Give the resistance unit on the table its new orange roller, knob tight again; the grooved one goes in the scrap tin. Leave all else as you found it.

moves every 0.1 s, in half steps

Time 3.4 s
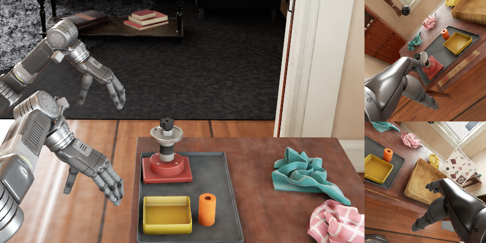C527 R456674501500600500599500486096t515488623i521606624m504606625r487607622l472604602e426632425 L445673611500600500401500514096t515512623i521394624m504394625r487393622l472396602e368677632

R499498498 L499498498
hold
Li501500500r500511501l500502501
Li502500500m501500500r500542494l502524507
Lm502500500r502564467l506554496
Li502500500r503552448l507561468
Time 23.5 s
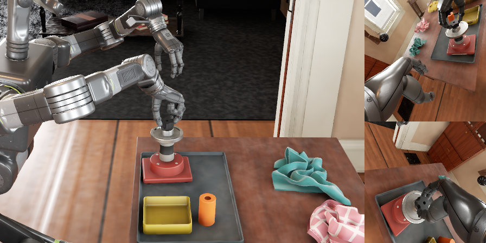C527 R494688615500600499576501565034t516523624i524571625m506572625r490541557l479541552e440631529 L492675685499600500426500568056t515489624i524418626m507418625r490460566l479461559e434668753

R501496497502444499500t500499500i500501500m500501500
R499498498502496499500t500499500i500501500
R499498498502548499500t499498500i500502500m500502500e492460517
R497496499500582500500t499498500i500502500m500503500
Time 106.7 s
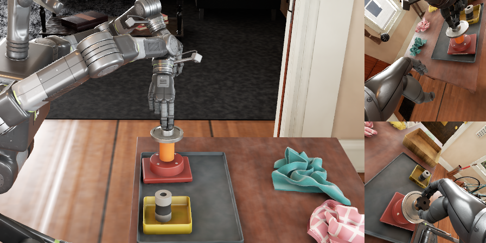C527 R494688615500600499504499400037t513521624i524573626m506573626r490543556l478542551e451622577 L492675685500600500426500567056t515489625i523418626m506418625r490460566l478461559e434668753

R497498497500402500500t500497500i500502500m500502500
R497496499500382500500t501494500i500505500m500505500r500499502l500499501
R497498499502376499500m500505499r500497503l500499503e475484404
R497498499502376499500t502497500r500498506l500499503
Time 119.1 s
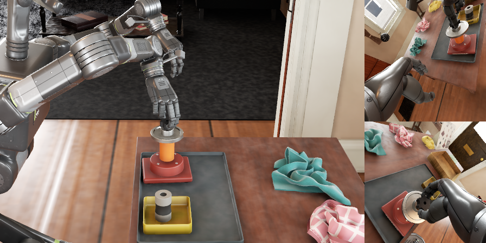C527 R495688615501600500537500407034t514522624i524570625m506572625r490542557l478541551e450620570 L492675685500600500426500567056t515489625i523418626m506418625r490460566l478461559e434668753

R496498500501586502500t500501500i500499500m500499500r500499500l500499500
R496498500501540502500t499499500i500501500m500501500r500499501l500499501
R496498500500482500500t499498500i500501500m500501500
R496500500500430500500t500498500i500502500m500502500
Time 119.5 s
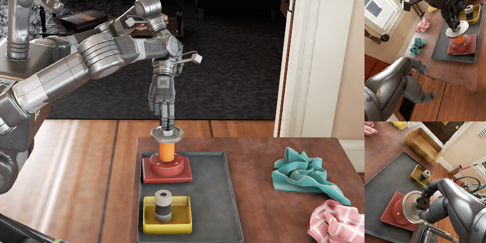C527 R494688615500600500506500400037t514521624i525572625m507573625r490541557l478541551e452622576 L492675685500600500426500567056t515489625i523418626m506418625r490460566l478461559e434668753

R497498499500396500500t500497500i500502500m500503500
R499498498502382499500t500495500i500505500m500506500r500500502l501500501e478478418
R499498498502376499500t501496500i499505500r500499504l501498503
R498498496500374500500i499503500m500502500l501499505
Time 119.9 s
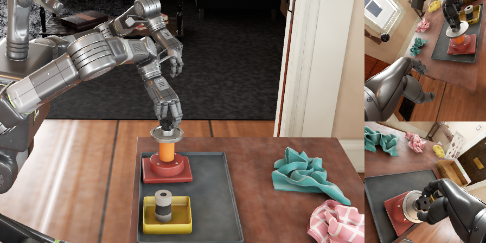C527 R494688615499600500572500430047t514516624i524577625m507579625r490541559l478540553e448619561 L492675685501600500426500567056t515489625i523418626m506418625r490460566l478461559e434668753

R497496497500374500500r500499506
R497496497502376499500l500500502e473530385
R497498499502378499500r500501503l500500502
R499498498502384499500r500500502
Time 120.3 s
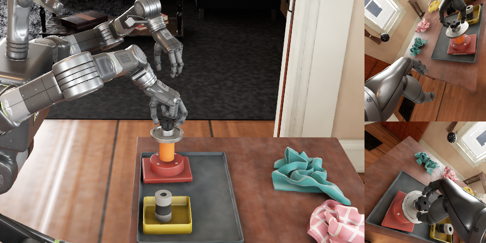C527 R494688615499600499600501506048t515515624i524578625m507579625r490540565l478539557e443624540 L492675685500600500426500567056t515489625i523418626m506418625r490460566l478461559e434668753

R499498498502392499500
R500498496502402499500t500501500i500499500r500500501l501500502
R500498496502416499500t500507500i500494500m500494500
R501498497503434501500t500512500i500488500m500488500
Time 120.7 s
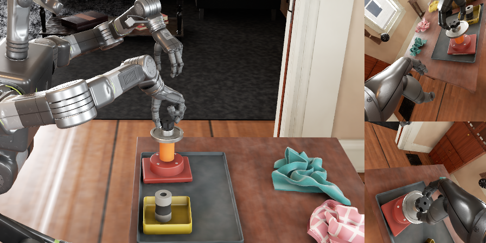C527 R494688615500600499574501567045t515517624i524576625m507577625r490540566l479539559e442635528 L492675685500600500426500567056t515489625i523418626m506418625r490460566l478461559e434668753

R499498498503482501500m500489500e500508496
R499498498503536501500t501502500i500501500m500501500
R497498499500576500500t500509498i499500499m500500499r500500497l500500498
R497500499500594500500t502516496i499496498m499496497
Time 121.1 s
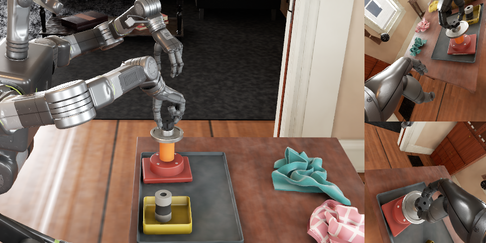C527 R494688615499600500581501558036t514521625i524572625m507573625r490540566l479539559e441632529 L492675685501600500426500567056t515489625i523418626m506418625r490460566l478461559e434668753

R498498501500602500500i499493498r500500497l501500497
R500498500500612500500t503516496i499490498m500491497r500500497
R500498500497622499500m500491498r500500497l501500498e523444610
R500498500497626499500r500500497l500500498
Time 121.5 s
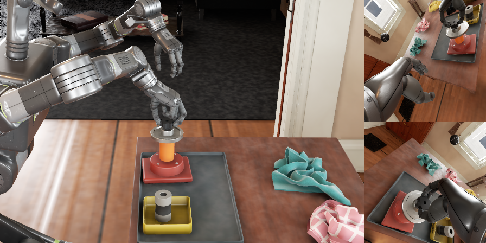C527 R494688615499600501600501490033t514523624i524571625m506572624r490540562l479540556e444622543 L492675685500600500426500567056t515489625i523418626m506418625r490460566l478461559e434668753

R500498500497626499500r500500497l500500498
R497498499500628500500t503517496m500493498l500500498e525486620
R497498499498628501500r500501497l500501498
R497498499498628501500
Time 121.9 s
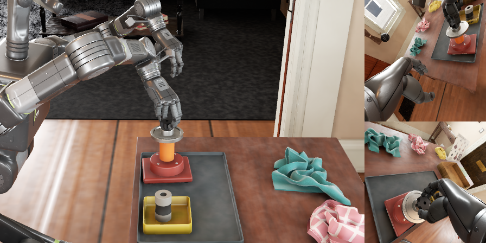C527 R494688615500600501559500419033t514523624i524571625m506571625r490540559l479540553e448618565 L492675685501600500426500567056t515489625i523418626m506418625r490460566l478461559e434668753

R497498499498618501500t502511498i499495499m500495499r500500499l500500499
R497498499500592500500t500503500i500499500m500499500r500499501l500499501
R496498500500552500500t500499500i500501500m500501500
R496498500501494502500t500498500i500501500m500501500r500500501
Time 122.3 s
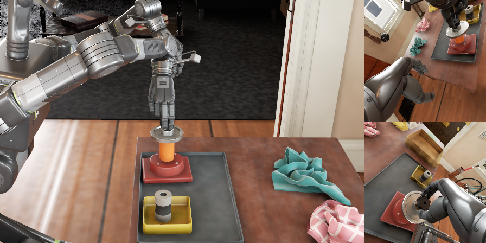C527 R495688615500600500501500400036t513522624i524572625m506573625r491540559l478540553e452623577 L492675685500600500426500567056t515489625i523418626m506418625r490460566l478461559e434668753

R496498500501442502500t501498500i500502500m500502500e487480475
R497498499500402500500t501497500i500502500m500502500
R497498499500382500500t501495500i500505500m500505500r500500502l500500502
R497498499500376500500m500504500
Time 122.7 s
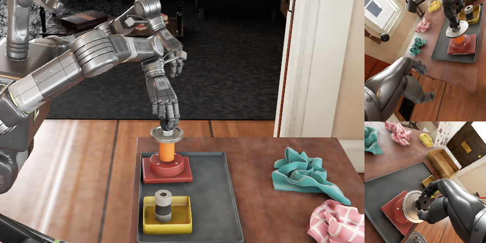C527 R494688615500600500552500415042t514518624i524575625m506576625r491540559l478539554e449619568 L492675685501600500426500567056t515489625i523418626m506418625r490460566l478461559e434668753

R498498496500376500500e476498393
R498498496502376499500r500500502l500500502
R497496497502376499500
R497496499502378499500r500500502
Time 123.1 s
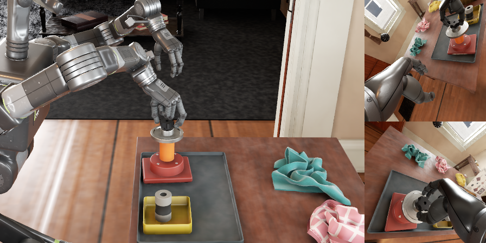C527 R494688615499600500598501482047t515516624i524578625m506579625r491540562l478539557e444621546 L492675685501600500426500567056t515489625i523418626m506418625r490460566l478461559e434668753

R498498496502382499500r500500502l501500502e478552401
R499498498502390499500
R499498498502398499500r500500502
R499498498502414499500t500506500i499495500m500494500r499500502l500500502
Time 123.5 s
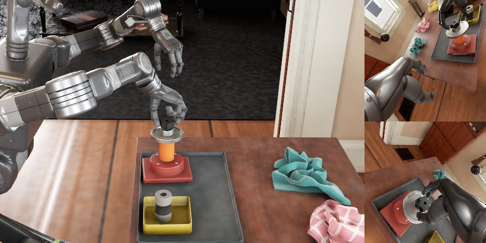C527 R494688615500600499585501553048t515516624i524578625m506579625r491540564l479539558e441631530 L492675685501600500426500567056t515489625i523418626m506418625r490460566l478461559e434668753

R501498497503430501500t500511500i499489500m500489500l500500501
R501498497503454501500t500511500i500489500m500488500
R499498498500476500500t501503500i500499500m500500499
R499500498t500510498i500500499m500500498r500501498l500500498
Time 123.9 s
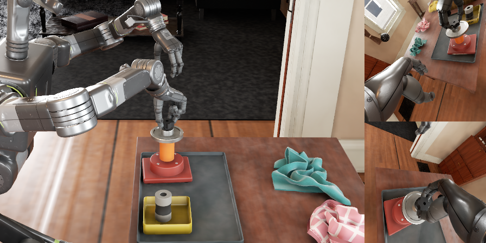C527 R494688615500600500561500579035t516520625i524570626m506571626r490540566l479539560e442638527 L492675685500600500426500567056t515489625i523418626m506418625r490460566l478461559e434668753

R499500498t500517495i499497498m500496497r500500497
Rt499516496i499495499l501500497
Rt499521495i499491498m500490498r500500497
R500498500502502499500t500530491i498485497m499486496r500500497l501501498
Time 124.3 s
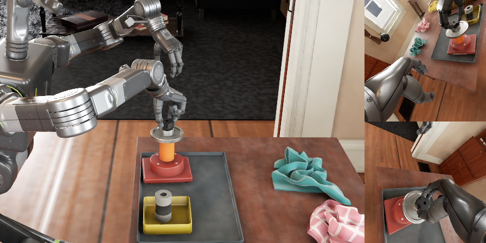C527 R494688615500600499561500580033t516522624i524570625m506571624r490540562l479539556e442638527 L492675685501600500426500567056t515489625i523418626m506418625r490460566l478461559e434668753

R500498500500510500500t501531490m499485496l501500498
R499498498501538502500t501533489i498485496r500500497l500500498
R499498498500568500500m500485495l500500498e490446522
R499498498500586500500r500501497l500500498
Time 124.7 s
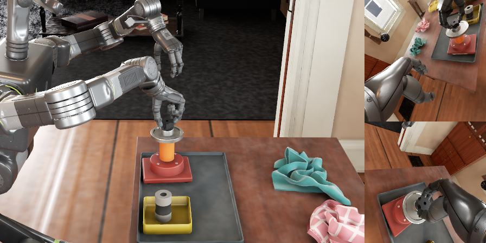C527 R494688615500600500581500559032t515523624i523569625m506571625r490540559l479540554e441634528 L492675685500600500426500567056t515489625i523418626m506418625r490460566l478461559e434668753

R499500498500592500500l500501498
R499500498500592500500
R499498498500592500500e514450574
R499498498500592500500r500501499l500501499
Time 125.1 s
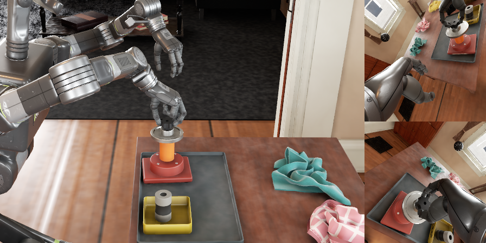C527 R494688615500600500600500502032t515523624i523569625m506571625r490541557l478541552e442623539 L492675685500600500426500567056t515489625i523418626m506418625r490460566l478461559e434668753

R499498498500592500500
R498500496500592500500
R497498497498588501500r500502499e516480589
R497498497498570501500
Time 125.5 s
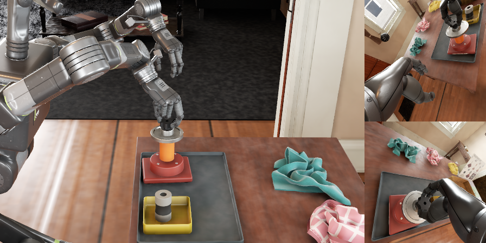C527 R495688615500600500584500446032t515523624i523569625m506571625r490542556l478542551e446618555 L492675685500600500426500567056t515489625i523418626m506418625r490460566l478461559e434668753

R497498497500550500500
R495498498500536500500
R495498498500534500500
R495500498500534500500
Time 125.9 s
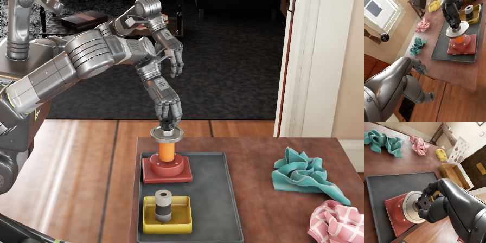C527 R495688615500600500567500426032t513523624i524569625m507571625r490543556l478542551e447617563 L492675685500600500426500567056t515489625i523418626m506418625r490460566l478461559e434668753

R495498498500534500500
R494498496500532500500
R494498496501534502500t507532489m499483494
R494498496501534502500
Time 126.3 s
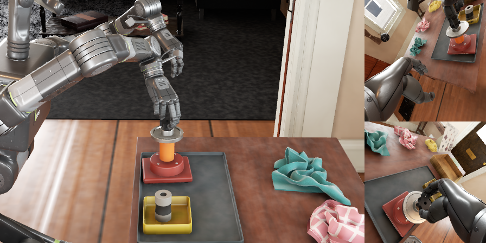C527 R495688615500600499549499413032t511524624i524569625m507572625r490543556l478542551e448618568 L492675685500600500426500567056t515489625i523418626m506418625r490460566l478461559e434668753

R494500496501534502500
R494498496500526500500t510532489
R492498497501518502500
R492498497501514502500
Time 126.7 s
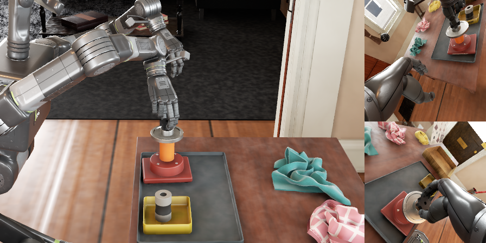C527 R495688615500600499535499407032t512524624i524569625m508572625r490543556l478542551e449619572 L492675685500600500426500567056t515489625i523418626m506418625r490460566l478461559e434668753

R493498499501512502500
R495498498500512500500
R493498499502512499500t511532489
R492498497503512501500
